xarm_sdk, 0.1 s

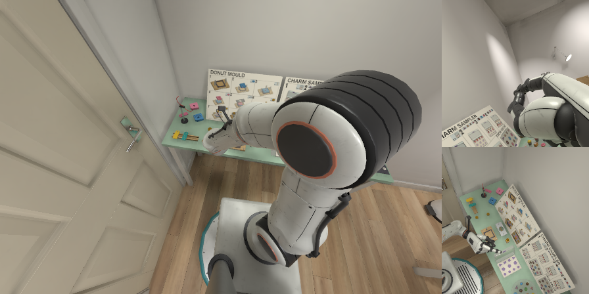R 500 -6 269, 79 -50 -36, -29 -82 50, 0, tips 46 111 134, 41 156 173, 8 57 91, -14 54 83, -31 53 77. Base. Camera 11 166 726, 55 7 -83, 13 -99 0
arm.set_servo_cartesian([500.3, -5.7, 269.1, 125.9, -52.3, 28.0])
arm.set_gripper_position(0)
arm.move_thumb(46.3, 111.0, 133.6)
arm.move_index(41.1, 155.7, 172.6)
arm.move_middle(7.5, 57.2, 90.7)
arm.move_ring(-14.1, 53.6, 83.4)
arm.move_little(-31.5, 53.1, 77.2)
base.move(0.0, 0.0, 0.0)

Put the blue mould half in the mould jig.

arm.set_servo_cartesian([507.6, 24.0, 265.6, 131.9, -47.9, 30.9])
arm.move_thumb(46.2, 111.0, 133.6)
arm.move_index(41.1, 155.6, 172.6)
arm.move_middle(7.5, 57.2, 90.6)
arm.move_ring(-14.2, 53.6, 83.3)
arm.move_little(-31.2, 53.2, 77.1)
base.move(0.1, 0.1, 0.0)
